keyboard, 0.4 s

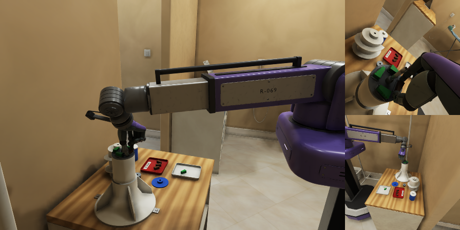R -143 348 678, 0 100 0, 29 0 96, 8, tips 15 29 122, 15 67 123, 6 36 87, -8 31 78, -18 32 70. Camera 584, 1 30 95, 100 -2 0

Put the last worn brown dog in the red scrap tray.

> a1 r8 x8 thumb 1 9 -4 index 2 -9 -3 middle 0 -3 -5 ring 0 -1 -4 little 2 -1 -6
